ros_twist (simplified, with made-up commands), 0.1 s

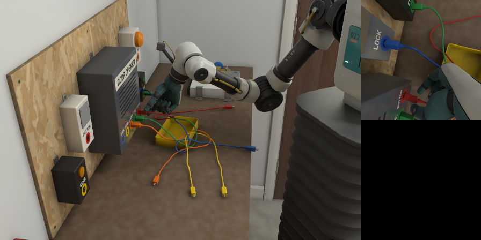R 510 -383 126, 80 18 -57, -36 -61 -70, 11, tips 16 29 124, 15 65 125, 7 44 72, -10 40 65, -22 39 59. Base. Camera 792 682 700, -30 -82 -49, -93 35 -2

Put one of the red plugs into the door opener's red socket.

twist: {linear: {x: 0.015, y: -0.014, z: -0.003}, angular: {x: 0.00, y: 0.00, z: 0.00}}
gripper: {position: 0.013}
thumb: {thumb_x: -0.012, thumb_y: 0.021, thumb_z: -0.002}
index: {index_x: 0.000, index_y: 0.000, index_z: 0.000}
middle: {middle_x: 0.000, middle_y: 0.000, middle_z: 0.000}
ring: {ring_x: 0.000, ring_y: 0.000, ring_z: 0.000}
little: {little_x: 0.000, little_y: 0.000, little_z: 0.000}
cmd_vel: {linear: {x: 0.000, y: 0.000}, angular: {z: 0.00}}
